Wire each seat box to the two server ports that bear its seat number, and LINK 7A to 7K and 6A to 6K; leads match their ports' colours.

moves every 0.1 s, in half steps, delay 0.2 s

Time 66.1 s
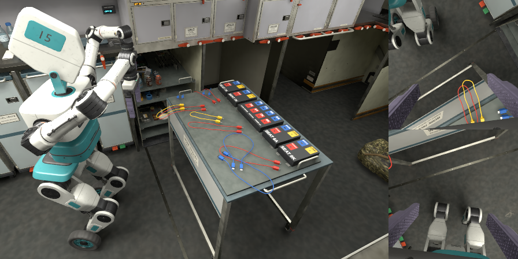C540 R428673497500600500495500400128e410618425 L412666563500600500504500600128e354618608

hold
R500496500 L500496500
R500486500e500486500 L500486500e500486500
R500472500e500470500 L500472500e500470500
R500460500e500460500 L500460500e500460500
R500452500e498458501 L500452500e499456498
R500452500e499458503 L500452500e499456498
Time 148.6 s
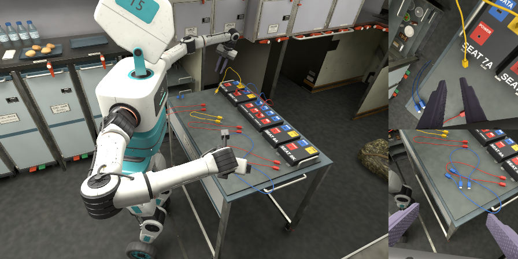C540 R531665395515578561597500476128e450612328 L544685624474596509589528464026e492625589

L498586501
L499566503
L501544502501498497500
L502522499
hold
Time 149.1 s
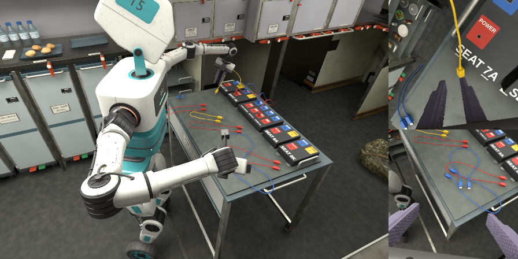C540 R531664395515578561597500476128e450612328 L543707625473596509589528464026e493633588

hold
L498472501
L500444500500502500500
L500430500498506494500
L501432502494510485500
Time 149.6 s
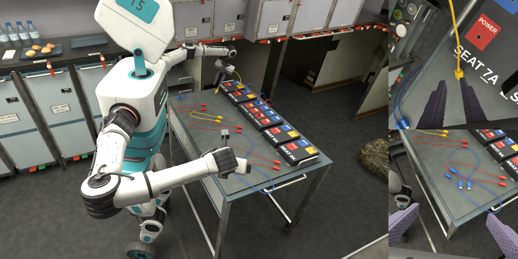C540 R531665395515578561597500476128e450612328 L543708625474596509590527465026e492633589

L500460504486522469500
L500488504481534456500
L500506504481540447500
L503516501485540445500
Re500498500 L502544499492530456500e416496513
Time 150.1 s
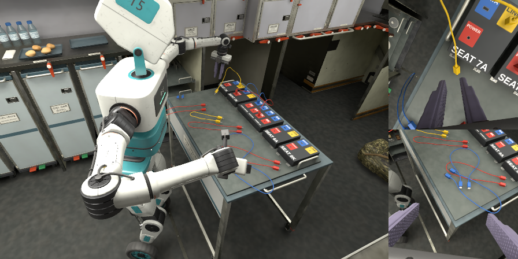C540 R531665395515578561597500476128e450612328 L543695625497600503586504449026e475628596

L500570500496518471500
L501568502498508486500
L499552503498502496500
L500526500
L500508500500500500500
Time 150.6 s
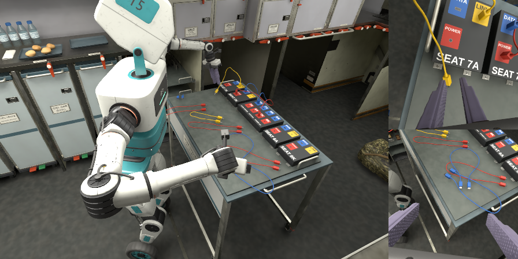C540 R531665395515578561597500476128e450612328 L543707626530595493567473431026e456627600

hold
hold
L500518500500502500500
L500534500
L499542498
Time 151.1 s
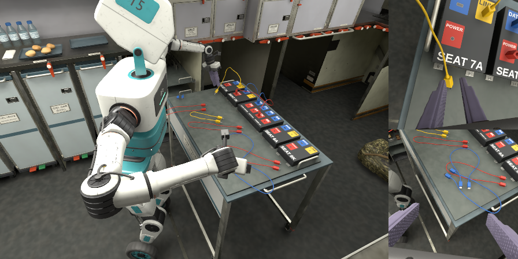C540 R531665395515578561597500476128e450612328 L544711626531595492567473430026e457627599

L500538500
L498530501502500499500
L500522500
L500512500
L500504500
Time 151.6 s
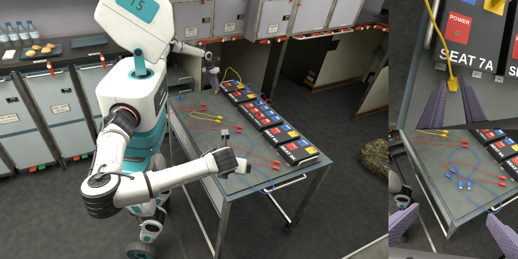C540 R531665395515578561597500476128e450612328 L543721626531595493566473430026e460628599

hold
hold
L500500500500500500474
L500500500
hold
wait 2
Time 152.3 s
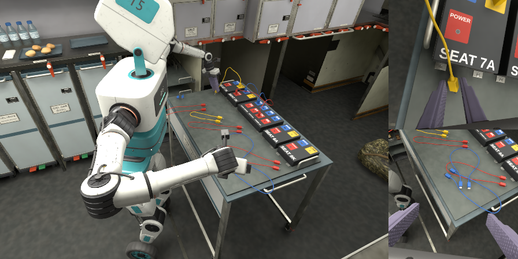C540 R531665395515578561597500476128e450612328 L543722626531595493566473430026e461628599

hold
L500494500
L500470500
L500440500
L500412500
L502394499
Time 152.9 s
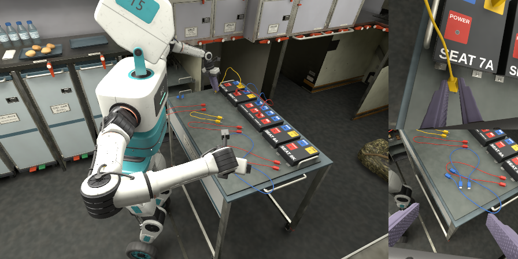C540 R531665395515578561597500476128e450612328 L543719626531595493566473430019e460628599

L510384493501502497500
L525386487507504491500
L556420473517506479500e486504502
L588456457528510468500e494506502
L608482447534512463500e501504502
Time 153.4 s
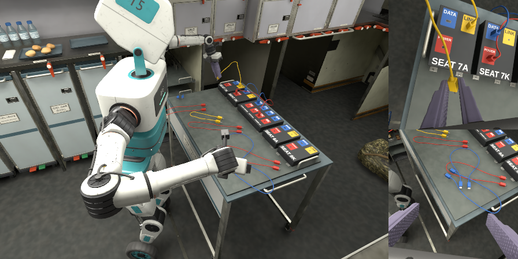C540 R531665395515578561597500476128e450612328 L546691624534594495564473428019e453626600

L610496443537512460500
L607500445538512462500
L599502448535510465500
L588506453532508469500
L576514460530506474500
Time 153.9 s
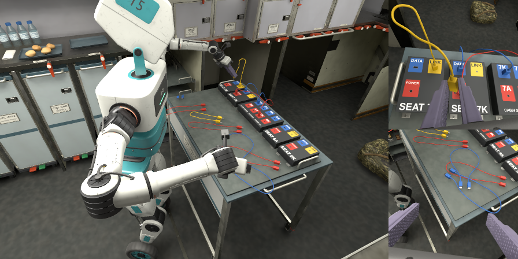C540 R531665395515578561597500476128e450612328 L573685611563576518548481415018e456627600

L565522465527506477500
L559532470525504478500
L547548477522502481500
L534560483517502484500
L518558492509502490500
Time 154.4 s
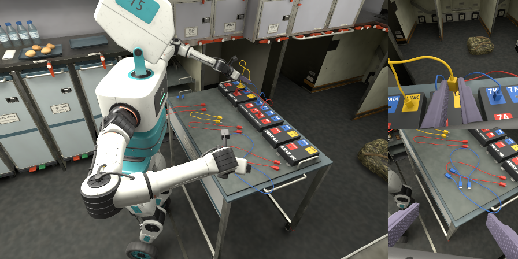C540 R531665395515578561597500476128e450612328 L594689601580551532540495408018e472630597

L506548498
L500526500502500499500
hold
hold
hold
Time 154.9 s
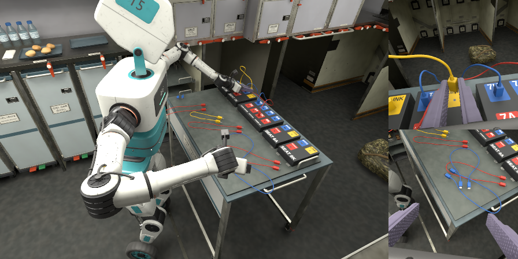C540 R531664395515578561597500476128e450612328 L599703598584542535538499408018e481636594

hold
L500512504501506502500
L501526508500512504500
L501526506
L501516502500502500500
L500512500
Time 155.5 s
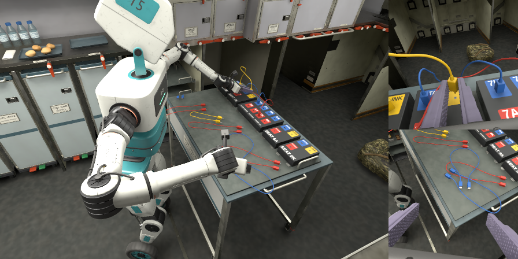C540 R531665395515578561597500476128e450612328 L599706599584544531534500406018e480636594

L500510500
L500514500501500502500
L499518498499500503500
L497516499
hold
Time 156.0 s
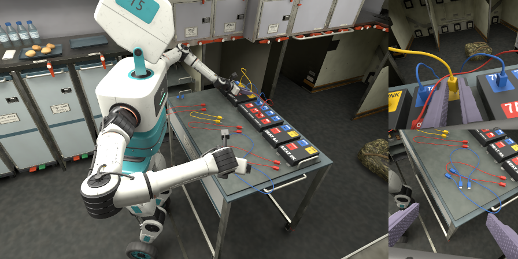C540 R531664395515578561597500476128e450612328 L599709599585544530533501406018e482637593

hold
L495534498499500507500
L493556499498500510500e518508490
L491562500496500511500e518510490
L490570498496500515500e518512490
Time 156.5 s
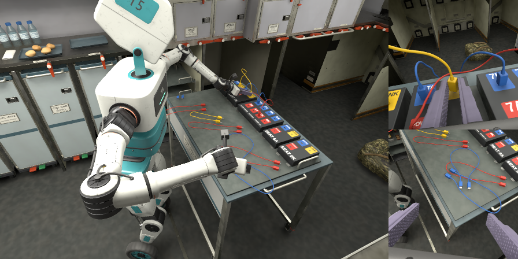C540 R531664395515578561597500476128e450612328 L599711599585544531534501406018e482638593

L491564500
L491560500
L494542501498502510500
L496520500498502505500
L498502501499502503500
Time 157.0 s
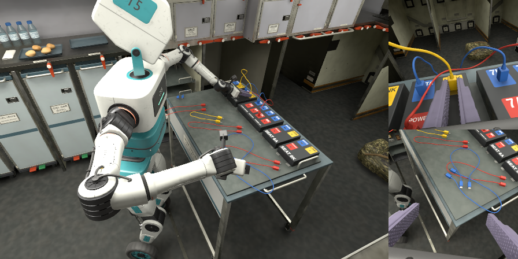C540 R530665394515577561597500476128e450612328 L599713599584544531534500406015e484639592

L500488500500502500500
L500490500
L500494500500500500500
L500496500
hold
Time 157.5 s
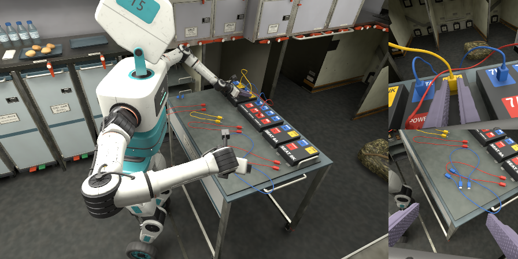C540 R531665395515578561597500476128e450612328 L599713599585544530533500406015e483638593

hold
L498496501500500500511
hold
hold
hold
hold
